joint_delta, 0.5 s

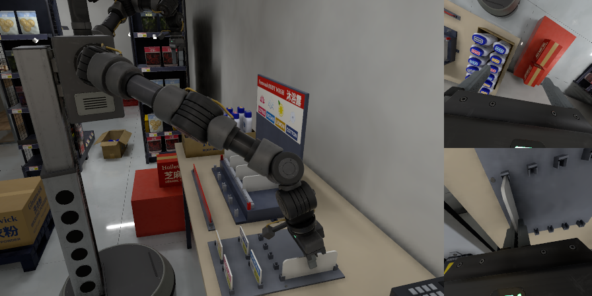R joints 65 61 -109 32 -36 27 91, 478 -774 43, 28 -6 -96, 21 98 0, 3. L joints -39 142 51 103 -78 36 145, 494 343 449, 0 0 -100, 0 100 0, 110. Torso joints 790. Base. Camera 25 -1207 607, 39 84 -38, 90 -43 -1

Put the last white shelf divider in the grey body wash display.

R619602538717387358497497 L500500500499500500499500 B500500500
